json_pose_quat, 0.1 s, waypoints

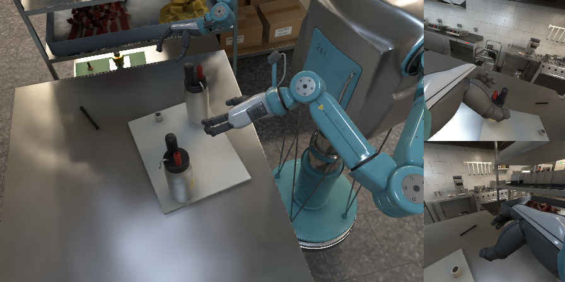R 450 -415 1032, 70 26 -66, 47 -87 16, 62, tips 15 8 124, 24 85 126, 6 85 125. L 494 34 1201, 29 -73 -62, -93 -36 0, 70, tips 15 -4 124, 21 -89 125, 4 -89 125. Base. Camera 758 554 1888, -25 -53 -81, -89 46 -3
{"right": {"position": [0.450, -0.415, 1.032], "rotation": [0.028, -0.875, -0.256, -0.411], "gripper": 0.062, "thumb": [0.015, 0.008, 0.124], "index": [0.024, 0.085, 0.126], "middle": [0.006, 0.085, 0.125]}, "left": {"position": [0.494, 0.034, 1.201], "rotation": [0.248, 0.742, -0.507, 0.361], "gripper": 0.070, "thumb": [0.015, -0.004, 0.124], "index": [0.021, -0.089, 0.125], "middle": [0.004, -0.089, 0.125]}, "base": [0.000, 0.000, 0.000]}

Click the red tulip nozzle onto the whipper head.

{"right": {"position": [0.456, -0.425, 1.023], "rotation": [0.067, -0.884, -0.170, -0.429], "thumb": [0.015, 0.007, 0.124], "middle": [0.007, 0.086, 0.125]}, "left": {"position": [0.494, 0.033, 1.201], "rotation": [0.250, 0.740, -0.509, 0.361]}}
